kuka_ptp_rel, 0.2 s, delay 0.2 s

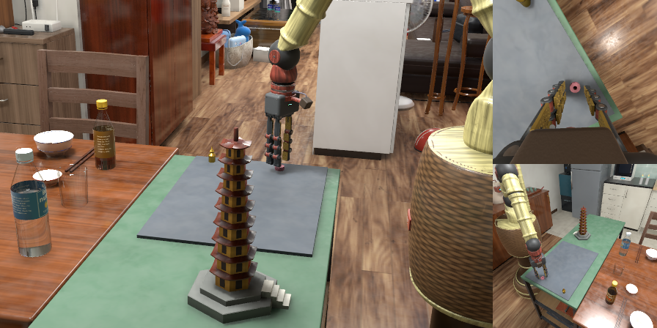R joints 30 28 38 83 1 32 0, 534 -287 49, 0 1 -100, -50 -86 -1, 41. Torso joints 227. Base. Camera 337 1301 649, 17 -92 -37, -98 -19 2

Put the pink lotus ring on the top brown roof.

PTP_REL {A1 0.05, A2 0.47, A3 0.16, A4 -0.28, A5 0.01, A6 -0.35, A7 -0.07}
GRIP(17.4)
